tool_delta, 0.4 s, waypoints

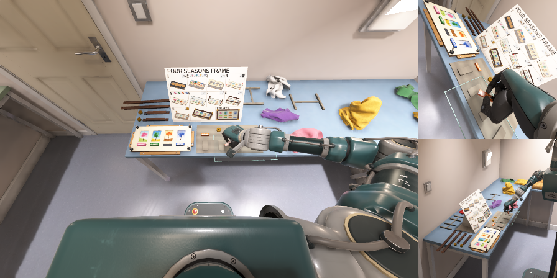R 96 608 300, 0 100 1, -55 -1 83, 2, tips 18 34 106, 19 57 108, 7 45 64, -10 42 57, -22 41 52. Base. Head 0 62. Camera 1494, 0 88 47, 100 0 0

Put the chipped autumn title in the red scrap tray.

R481485499501501495498t500504498i501496498m500500500r500500500l501499501 B500500500
